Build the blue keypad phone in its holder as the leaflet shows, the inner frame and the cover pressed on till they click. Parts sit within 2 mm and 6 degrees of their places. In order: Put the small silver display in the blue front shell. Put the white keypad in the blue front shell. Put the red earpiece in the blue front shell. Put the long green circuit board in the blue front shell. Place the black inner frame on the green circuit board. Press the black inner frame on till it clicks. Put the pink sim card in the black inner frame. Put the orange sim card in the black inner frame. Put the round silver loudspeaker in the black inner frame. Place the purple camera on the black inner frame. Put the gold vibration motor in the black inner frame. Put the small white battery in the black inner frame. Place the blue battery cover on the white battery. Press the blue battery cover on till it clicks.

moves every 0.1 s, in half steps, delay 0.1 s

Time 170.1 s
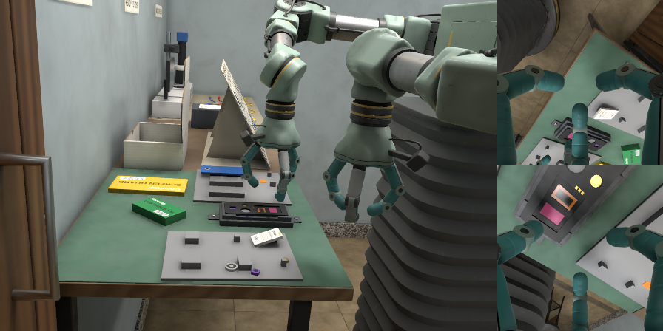C517 R520579471500600500471500596061t500452647i530517637m471517635e530493537 L549568411500600500460500408036t500526633i522487633m478487633e572511344

R500504548500474500500t500512489i491495498m509495499
R499504547500474500500t500512489i495497499m505497499
R501504547500474500500t500510493i495497500m504498500
R501504547500474500500t500508497
R501504547500474500500t500506499
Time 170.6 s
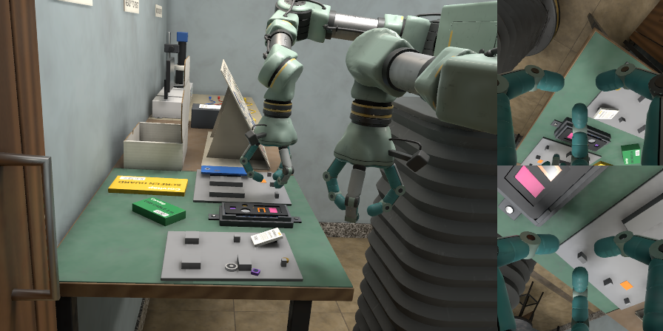C517 R520580480500600500455500589034t500471633i520512633m481511633e531492544 L549568411500600500460500408036t500526633i522487633m478487633e572511344

R499502547500474500500t500505500
R499502547500474500500t500505500
R499502547500474500500t500504499i498499499m502499499
R501504547500474500500t500505497i494496496m506496496
R501504547500474500500t500501500i500499500m499500500
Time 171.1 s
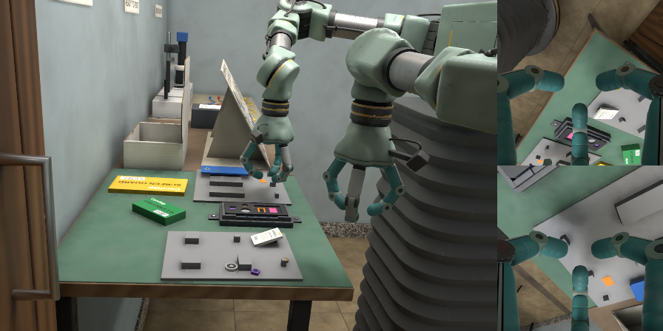C517 R519581489500600500439500579026t500479632i518510632m483510632e533491552 L549568411500600500460500408036t500526633i522487633m478487633e572511344

R501504547500474500500i501501501m498501501
R500504545500474500500i503502502
R500504545500474500500
R500504545500474500500
R499502547500474500500
